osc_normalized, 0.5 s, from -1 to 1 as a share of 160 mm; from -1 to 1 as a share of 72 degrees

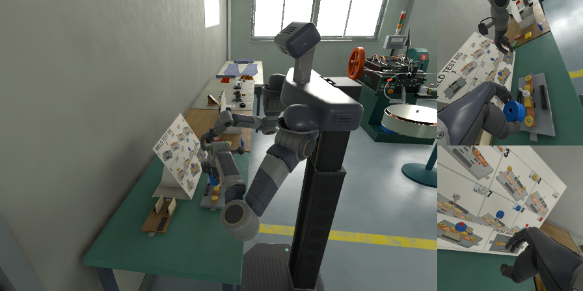R 420 -315 113, 0 0 -100, 87 -50 0, 31, tips 15 24 124, 23 70 126, 6 70 126, -10 40 66, -21 39 59. L 360 8 147, 0 0 -100, -42 91 0, 40, tips 15 -19 125, 24 -74 126, 7 -74 125, -10 -42 56, -22 -42 51. Base. Camera 279 915 805, 6 -88 -47, -100 -6 -2

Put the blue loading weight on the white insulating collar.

[0.000, -0.004, -0.001, 0.000, 0.000, 0.000, 0.34, 0.000, 0.000, 0.000, 0.000, 0.000, 0.000, 0.000, 0.000, 0.000, 0.000, 0.000, 0.000, 0.000, 0.000, 0.000, -0.015, -0.417, 0.018, 0.000, 0.000, 0.000, 0.48, 0.000, 0.000, 0.000, 0.000, 0.000, 0.000, 0.000, 0.000, 0.000, 0.000, 0.000, 0.000, 0.000, 0.000, 0.000, 0.000, 0.000, 0.000]
